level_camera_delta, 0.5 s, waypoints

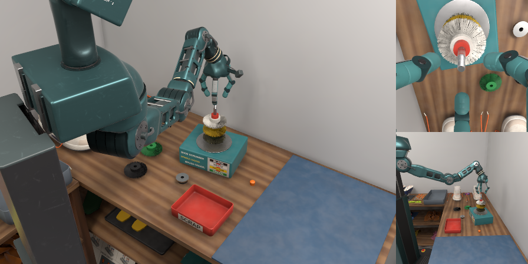R 66 764 1239, 0 100 0, -92 0 -39, 54, tips 0 -35 152, 30 18 152, -30 18 152. Base. Camera 1839, 0 60 80, 100 0 0

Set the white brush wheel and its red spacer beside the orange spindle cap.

R500583501500500500501t500502500i499499500m500500500 B500500500
